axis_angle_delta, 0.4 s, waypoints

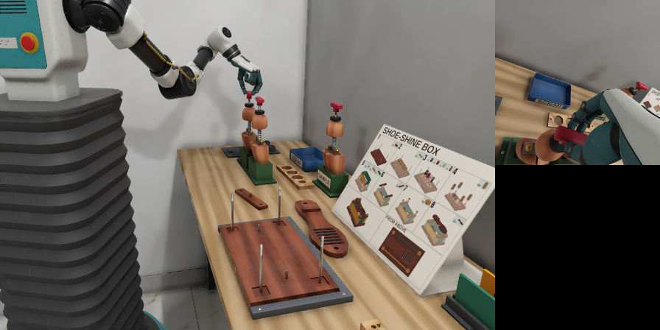R 536 -455 302, 1 0 -100, 4 -100 0, 15, tips 15 30 124, 24 59 125, 6 62 125, -10 41 57, -21 40 52. Base. Camera -978 -707 536, 93 16 -33, 17 -99 -1

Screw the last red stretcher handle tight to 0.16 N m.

position: 0.0 0.1 0.0; rotation: 0.01 0.02 -1.00 27.0; gripper: 0.2; thumb: 0.0 -0.1 0.0; index: 0.0 0.1 0.0; middle: 0.0 0.1 0.0; ring: 0.0 -0.1 0.0; little: 0.0 0.0 0.0
base: 0.0 0.0 0.0
